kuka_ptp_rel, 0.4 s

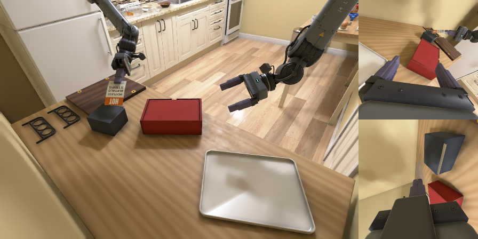R joints -31 48 -58 112 50 4 110, 240 -189 1030, 89 29 -36, -34 -13 -93, 0. L joints -15 77 -64 104 17 36 -136, 209 270 1031, 40 -84 -37, -83 -51 25, 94. Torso joints 774. Base. Camera 809 366 1430, -69 -34 -64, -40 92 -6

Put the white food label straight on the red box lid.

R: PTP_REL {A1 6.41, A2 5.63, A3 -2.53, A4 1.99, A5 -13.75, A6 0.41, A7 -2.57}
R: GRIP(0.0)
L: PTP_REL {A1 0.02, A2 -0.05, A3 0.00, A4 -0.03, A5 -0.03, A6 -0.01, A7 -0.02}
